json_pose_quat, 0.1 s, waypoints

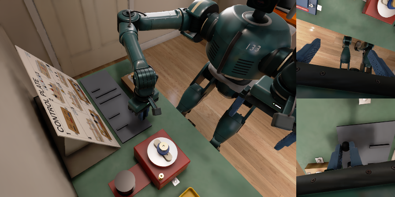R 473 -98 45, 0 0 -100, 100 3 0, 18. L 403 223 295, 0 0 -100, 0 -100 0, 110. Base. Camera 762 209 678, -45 -44 -78, -74 67 5
{"right": {"position": [0.473, -0.098, 0.045], "rotation": [0.000, 0.698, 0.716, 0.000], "gripper": 0.018}, "left": {"position": [0.403, 0.223, 0.295], "rotation": [0.000, 1.000, 0.000, 0.001], "gripper": 0.110}, "base": [0.000, 0.000, 0.000]}

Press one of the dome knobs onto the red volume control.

{"right": {"position": [0.466, -0.108, 0.059], "rotation": [0.000, 0.698, 0.716, -0.002], "gripper": 0.000}, "base": [-0.001, 0.000, 0.000]}
